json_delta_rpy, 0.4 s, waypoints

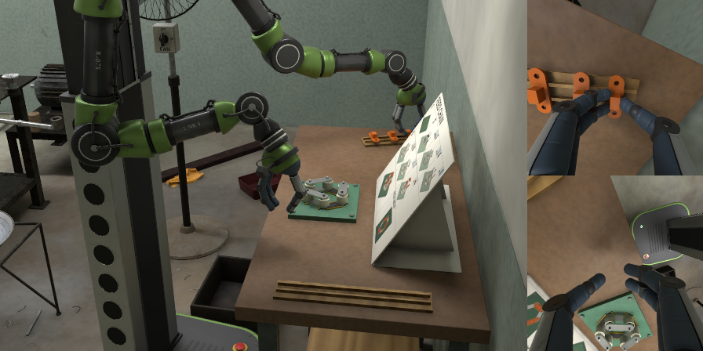R 386 -107 97, 0 0 -100, -99 17 0, 26, tips 0 -22 145, 12 21 146, -12 21 146. L 570 576 37, 0 0 -100, 90 44 0, 10, tips 0 14 145, 12 -13 146, -12 -13 146. Base. Camera 825 -1350 820, -32 84 -44, 94 35 -3

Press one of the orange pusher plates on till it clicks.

{"right": {"position": {"x": -0.1, "y": -0.2, "z": 0.0}, "thumb": {"thumb_x": 0.0, "thumb_y": -0.1, "thumb_z": 0.0}, "index": {"index_x": 0.0, "index_y": -0.1, "index_z": 0.1}, "middle": {"middle_x": 0.0, "middle_y": 0.7, "middle_z": 0.2}}, "left": {"position": {"x": -3.0, "y": -11.0, "z": 20.9}, "rotation": {"roll": -0.1, "pitch": 0.1, "yaw": -1.5}, "grip": 0.00, "thumb": {"thumb_x": 0.0, "thumb_y": -5.9, "thumb_z": -2.5}, "index": {"index_x": 0.0, "index_y": 4.8, "index_z": -2.3}, "middle": {"middle_x": 0.0, "middle_y": 6.0, "middle_z": -1.9}}}
